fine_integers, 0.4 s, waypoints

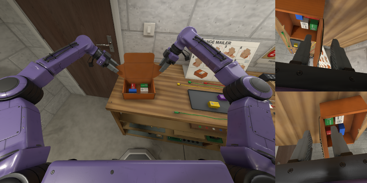R 627 -158 172, 0 42 -91, -100 0 0, 40. L 628 141 167, 0 -67 -74, 100 0 0, 40. Base. Head 0 52. Camera 125 0 558, 61 0 -79, 0 -100 0
62675,-15831,17155,-19853,19768,4427,3997,62766,14111,16665,17924,17965,-6896,4005,0,0,0,-6,9090

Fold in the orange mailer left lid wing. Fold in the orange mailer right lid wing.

62705,-15839,17051,-19844,19772,4439,0,62808,14112,16656,17923,17966,-6892,5,0,5,1,12,9071
